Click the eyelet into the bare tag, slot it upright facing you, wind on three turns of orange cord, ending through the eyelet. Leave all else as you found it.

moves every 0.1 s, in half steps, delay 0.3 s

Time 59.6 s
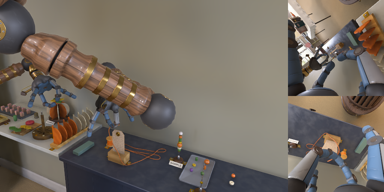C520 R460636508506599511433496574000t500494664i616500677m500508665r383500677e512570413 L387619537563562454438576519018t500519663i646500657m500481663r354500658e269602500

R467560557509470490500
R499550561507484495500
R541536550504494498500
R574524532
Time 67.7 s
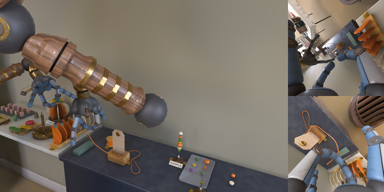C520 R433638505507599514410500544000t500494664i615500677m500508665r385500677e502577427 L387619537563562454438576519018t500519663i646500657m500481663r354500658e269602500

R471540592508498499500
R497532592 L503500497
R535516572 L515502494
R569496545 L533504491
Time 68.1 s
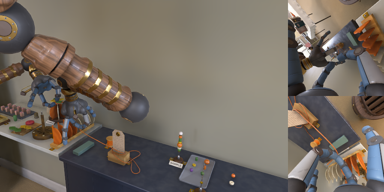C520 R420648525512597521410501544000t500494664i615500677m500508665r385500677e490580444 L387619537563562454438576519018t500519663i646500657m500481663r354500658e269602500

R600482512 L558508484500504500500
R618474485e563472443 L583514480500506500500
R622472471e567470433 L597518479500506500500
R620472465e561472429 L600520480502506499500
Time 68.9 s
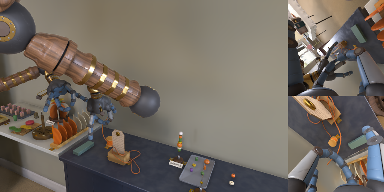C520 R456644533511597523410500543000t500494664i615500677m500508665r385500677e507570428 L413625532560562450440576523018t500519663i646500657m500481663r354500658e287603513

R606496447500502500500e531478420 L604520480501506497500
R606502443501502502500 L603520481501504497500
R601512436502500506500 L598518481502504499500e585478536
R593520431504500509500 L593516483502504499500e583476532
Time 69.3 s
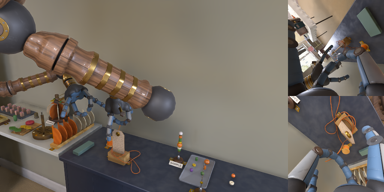C520 R477641525511597523410500543000t500494664i615500677m500508665r385500677e514566414 L433629528557563447440576526018t500519663i646500657m500481663r354500658e300601520

R578528426507500512500 L581514486e574480521
R559532423509500516500 L564512486501500497500e559484512
R523528421510500520500 L538506493
R487520423511500521500 L518502497
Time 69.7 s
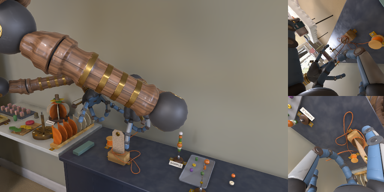C520 R502645509506596526410493544000t500494664i615500677m500508665r385500677e518564386 L458634523554563444442576529018t500519663i646500657m500481663r354500658e323595529

R453508433511500521500 L504500500
R425500449509500522500
R405496475509500522500 L496498502
R399494497509500522500
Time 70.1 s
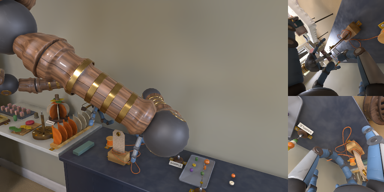C520 R505651492491594534413476542000t500494664i615500677m500508665r385500677e511568363 L467636522554562444442576529018t500519663i646500657m500481663r354500658e328593530

R407494511508500518500
R421494518506500515500
R434496519505498511500
R449496517503500507500
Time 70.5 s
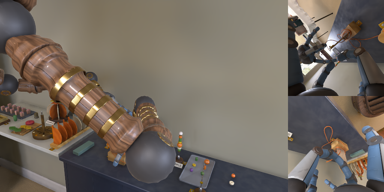C520 R484650488476588541418459540000t500494664i615500677m500508665r385500677e503576356 L467636522555562444443576529018t500519663i646500657m500481663r354500658e328593530

R457496516502500506500
R464496513502498506500
R475496508
R485496506
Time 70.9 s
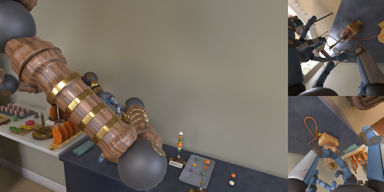C520 R470649492470585544421452539000t500494664i615500677m500508665r385500677e501580358 L467636522555562444443576529018t500519663i646500657m500481663r354500658e328593530

hold
R496498500
hold
hold
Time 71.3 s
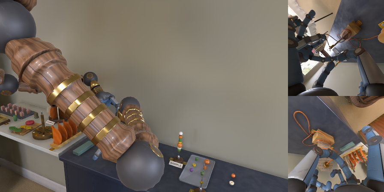C520 R466649494468584544422450538000t500494664i615500677m500508665r385500677e500582360 L467636522555562444443576529018t500519663i646500657m500481663r354500658e328593530

R498500501498498501500 L498500496
R497500503494494502500 L504504494
R496498506491488504500 L509510490
R495498509489484505500 L513514484
R498498510493488505500 L516514480
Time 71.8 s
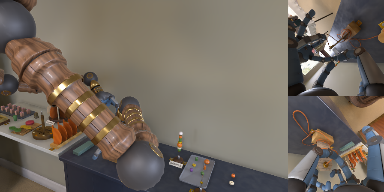C520 R466649494467584543422450537000t500494664i615500677m500508665r385500677e502581362 L467636522555562444443576529018t500519663i646500657m500481663r354500658e329593530

R501496508496494502500 L516514480
R500494506 L513514479
R503496507500500500500 L513516479
R505498507 L511514485
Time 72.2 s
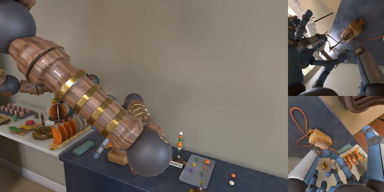C520 R466649496460585534420450533000t500494664i615500677m500508665r385500677e506578369 L471640518554562444442576529018t500519663i646500657m500481663r354500658e332594528

R503498507 L509512485
R502496510500502500500 L507510486
R503496512502504499500 L505508487
R505496513501506497500 L504506490
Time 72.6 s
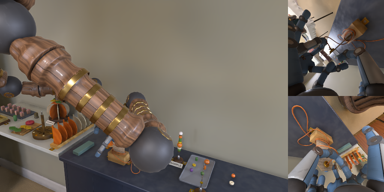C520 R467648498460585534420450533000t500494664i615500677m500508665r385500677e507578371 L474643515554562444443576529018t500519663i646500657m500481663r354500658e334595527

R505494513501506497500 L504506490
R505494513501506497500 L501504491
R506496515 L500502494
R506496515500504500500
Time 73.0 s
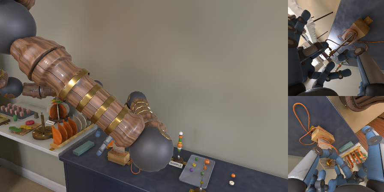C520 R468648501462585536421450536000t500494664i615500677m500508665r384500677e506579373 L476646512555562444443577529017t500519663i646500657m500482662r354500658e336596525

R505496511500506500500
R501496508
R500496506
hold
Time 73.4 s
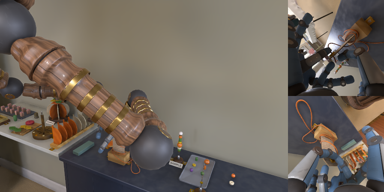C520 R471647504463585537423450538000t500494664i615500677m500508665r384500677e507579375 L477646511555562444443576529018t500519663i646500657m500482663r354500658e337596525

hold
hold
hold
Lt500497500m500502500
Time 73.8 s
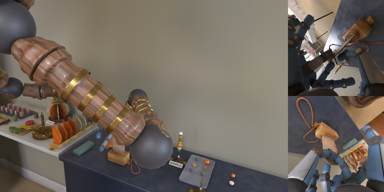C520 R471647505464585537423450539000t500494664i615500677m500508665r384500677e507579375 L477646511555562444443576529018t500519663i646500657m500482663r354500658e337596525

Lt500495500m500505500
Lt500495500
Lt500495500m500505500
Lt500495500m500505500
Lt500495500m500505500
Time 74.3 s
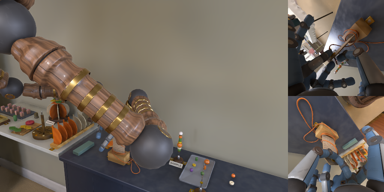C520 R471647505464585538423450539000t500494664i615500677m500508665r384500677e507579375 L477646511555562444443576529010t500515663i646500657m500485663r354500658e337596525

Lt500495500m500505500
Lt500495500m500505500
Lt500494499m500506500
Lt500494499m500508500
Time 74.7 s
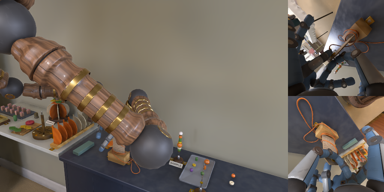C520 R471647505464585538423450539000t500494664i615500677m500508665r384500677e507579375 L477646511555562444443576529000t500509664i646500657m500490664r354500658e337596525

Lt500497497i499500501m500505496
Lt500494494i495500504m500509493r504500504
Lt500491492i493500506m500512490r507500506
Li492500506r508500506
Li492500506r508500506
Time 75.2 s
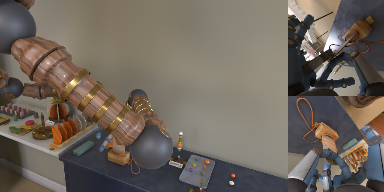C520 R471647505464585538423450539000t500494664i615500677m500508665r384500677e507579375 L477646511555562444443576529000t500508665i645500658m500492665r355500658e337596525

Li492500506r508500506
Li492500505r508500505
Li492500505r508500505
Li492500505r508500505
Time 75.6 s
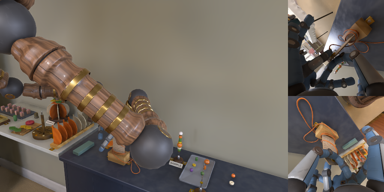C520 R471647505464585538423450539000t500494664i615500677m500508665r384500677e507579375 L477646511555562444443576529000t500507664i636500665m500492665r364500666e337596525

Rt500518483m500473474 Li492500505r508500505
Rt500511488i508500496m500481481r492500496 Li492500505r508500505
R497496499t500497494i517500491m500498492r479500489 Li491500504r508500504
Rt500488499i526500484m500510498r476500486 Li492500504
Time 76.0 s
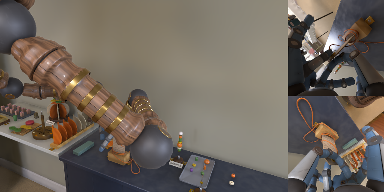C520 R471647505464585538423450539000t500494664i615500677m500508665r384500677e507579375 L477646511555562444443576529000t500507664i626500671m500492665r374500672e337596525

R498496496t500486500i518500489m500513500r479500485 Li494500503r504500502
R500492496t500488502i514500489m500513503r488500490 L499498503r504500502
R502488495t500495501i508500493m500506502r491500492 L500498506r503500501
R505480491r493500494 L503498512e514486512
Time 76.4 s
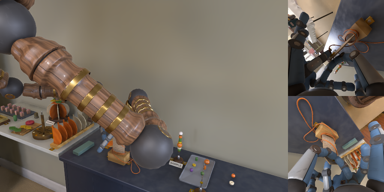C520 R471647505464585538423450539010t500485662i638500664m500514661r362500664e507579375 L477646511555562444443576529000t500507664i617500676m500492665r382500676e337596525

R507472486t500501500 L507500517
R512462482r497500497e515476489 L511500517
R518454480 L514500512
R525452477 L516500508
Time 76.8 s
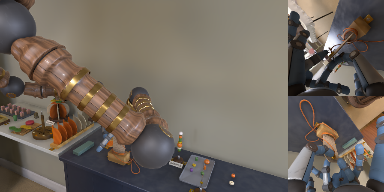C520 R473643503464585538423450539021t500479663i645500658m500520663r355500659e508577373 L478646514555562444443576529000t500507664i616500677m500492665r385500677e339594527

R531454472r497500497 L519502505
R543462467 L522502500
R557470465 L521502498
R559476465 L521502498
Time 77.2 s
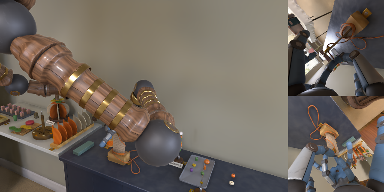C520 R479633498464585538423450539020t500480663i645500657m500520663r357500660e511571367 L482647516554562444443576529000t500507664i616500677m500492665r385500677e344592527

R555478466 L522502495
R539482475e506480482 L520502496
R524488484e506484493 L517500495
R510494492e504494500 L512500497
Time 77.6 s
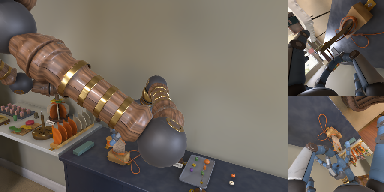C520 R492627490464585538423450539020t500480663i646500657m500520663r356500660e511566359 L488648516554562444442576529000t500507664i616500677m500492665r385500677e349590527

L506500498
L502498499
hold
hold
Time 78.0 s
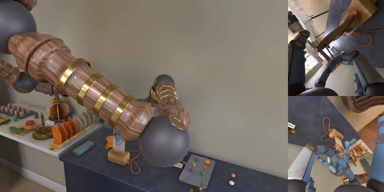C520 R496626488464585538423450539020t500480663i646500657m500520663r356500660e512564357 L491649515554562444442576529000t500507664i616500677m500492665r385500677e353589527

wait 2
Lt500495495i503500499m500509493r497500499
L496496500t500504497i514500492m500499496r486500493
Lt500513499i517500491m500486499r480500489
R497498499 L494496500t500517499i521500487m500483499r478500487
L493494503t500516500i519500487m500483500r482500487
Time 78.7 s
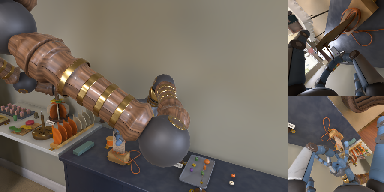C520 R496626488464585538423450539020t500480663i646500657m500520663r356500660e512564357 L492649515555562444443576529000t500507664i617500677m500492664r383500676e353589527

L492492506t500508500i513500489m500491500r487500490
L489488509t500502500i508500493m500497500
L484482513
L479472517r499500499e487488516
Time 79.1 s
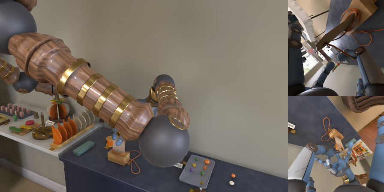C520 R496626488464585538423450539020t500480663i646500657m500520663r356500660e512564357 L491648515555562444443576529029t500525663i641500662m500476662r359500662e352589527

L474462522
L470450526
L468444527
L470444528
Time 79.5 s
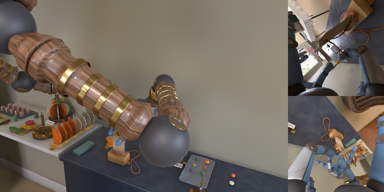C520 R496626488464585538423450539020t500480663i646500657m500520663r356500660e512564357 L488643519555562444442576529030t500525663i646500657m500475662r354500658e348588530

L473448524
L479462517
L487476510e497486514
L491488504
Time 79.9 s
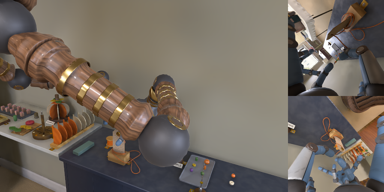C520 R496626488464585538423450539020t500480663i646500657m500520663r356500660e512564357 L481632525555563445442576529030t500525663i646500657m500475662r354500658e342586534

hold
hold
L497498499
L497498499
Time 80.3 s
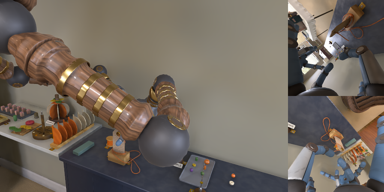C520 R496626488464585538423450539020t500480663i646500657m500520663r356500660e512564357 L479627528555562444442576529030t500525663i646500657m500475662r354500657e340584536

hold
hold
hold
hold
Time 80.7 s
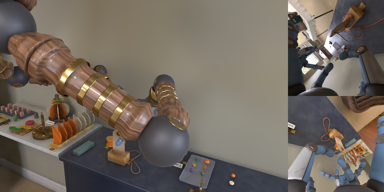C520 R496626488464585538423450539020t500480663i646500657m500520663r356500660e512564357 L479627527555562444443576529030t500525663i646500657m500475662r354500657e340584536

hold
hold
hold
hold
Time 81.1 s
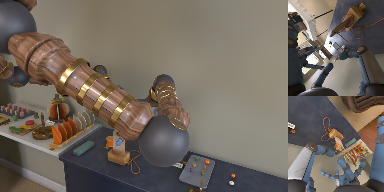C520 R496626488464585538423450539020t500480663i646500657m500520663r356500660e512564357 L479627527555562444443576529030t500525663i646500657m500475662r354500657e340584536

R500510506497500497500t500496500m500504500 L488494503
R504526516492496492500t500493500m500507500 L475490508
R506548530488492488500 L459486515
R511568543484490483500 L443482519
R514578548481488480500 L434478523
R516580550478486479500e522488619 L430474525e451500507
